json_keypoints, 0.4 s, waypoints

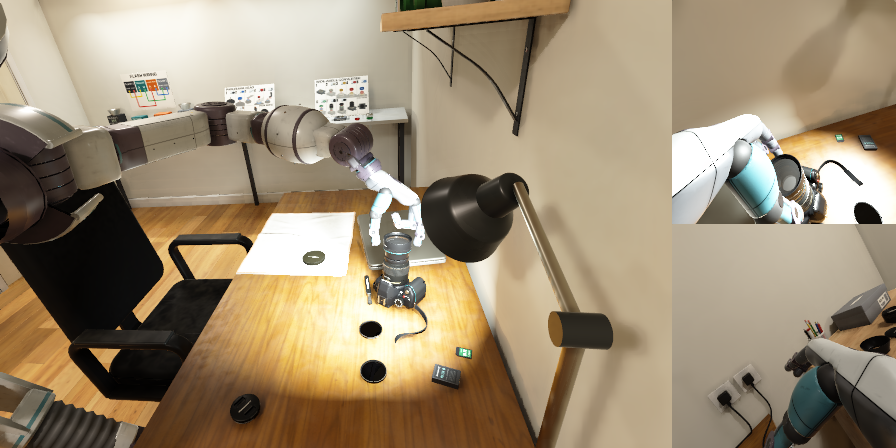R 460 -576 917, 88 32 -35, 39 -90 17, 119, tips 21 -14 152, 30 130 154, 6 130 155. L 774 245 904, -14 -27 -95, -98 15 10, 53, tips 21 -8 153, 21 -108 154, 9 -54 93. Base. Camera 571 -462 1348, 7 88 -47, 99 -13 -9
{"right": {"points": [354.2, -614.5, 958.8, 432.6, -513.6, 904.9, 487.3, -639.2, 928.6], "thumb": [21.3, -13.6, 151.9], "index": [29.9, 129.6, 153.6], "middle": [5.8, 130.3, 154.5]}, "left": {"points": [790.5, 277.5, 1018.9, 738.0, 251.0, 908.1, 809.8, 239.9, 900.8], "thumb": [21.3, -7.8, 153.1], "index": [20.8, -107.8, 154.4], "middle": [8.5, -54.4, 92.6]}, "base": [0.0, 0.0, 0.000]}

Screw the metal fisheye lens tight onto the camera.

{"right": {"points": [354.5, -614.8, 958.6, 432.9, -513.9, 904.7, 487.5, -639.4, 928.3], "thumb": [21.2, -13.5, 151.9], "index": [30.0, 129.5, 153.6]}, "left": {"points": [780.5, 266.3, 1023.2, 742.6, 228.4, 909.8, 806.4, 262.8, 900.5], "thumb": [21.5, -7.7, 153.2], "index": [20.8, -107.2, 154.4], "middle": [8.5, -54.5, 92.1]}, "base": [0.0, -0.2, 0.000]}
